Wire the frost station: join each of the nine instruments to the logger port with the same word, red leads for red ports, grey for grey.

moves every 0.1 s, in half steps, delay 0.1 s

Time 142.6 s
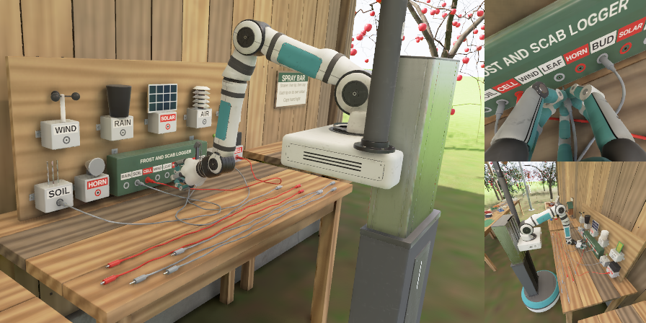C515 R441617627435543563548587491007t500492640i511497646m509510643r492509643l491498645e502491576

hold
hold
R497498503501500502500
R494498505
R492498506
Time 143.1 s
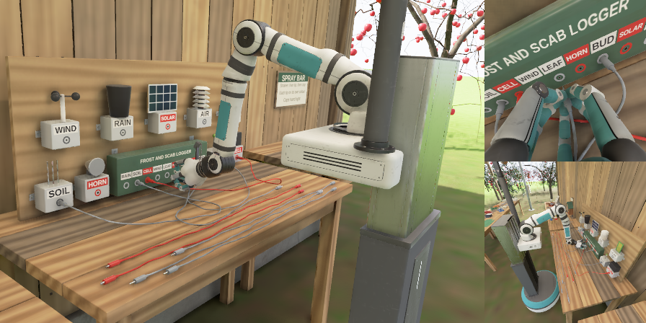C515 R440617627435542563548587491007t500492640i511497646m509510643r492509643l491498645e502491576

R492496506
R492496506501498502500
R492496506
R494498508
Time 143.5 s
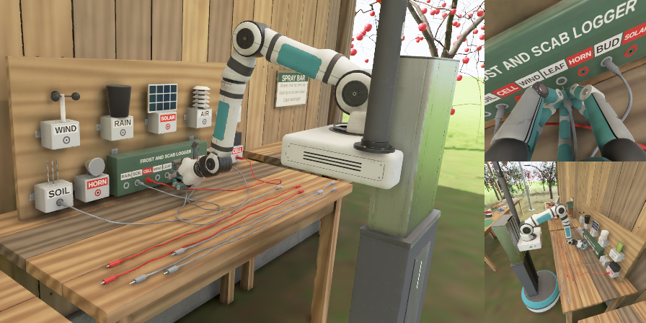C515 R438616628434541563547588492007t500492640i511497646m509510643r492509643l491498645e501492576

R494498508
R495498507
R495498507
R494498508
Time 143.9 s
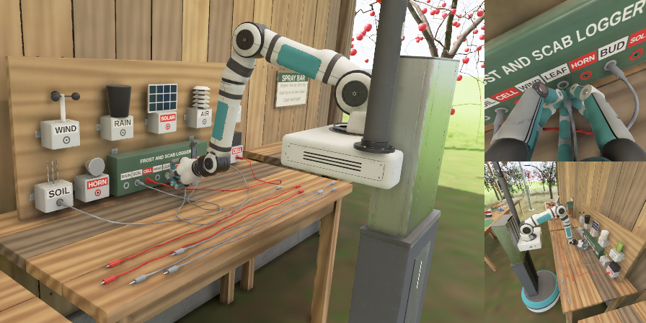C515 R436616630434541563547588492007t500492640i511497646m509510643r492509643l491498645e501492577

R494498508
R492498506
R489498509
R488498510
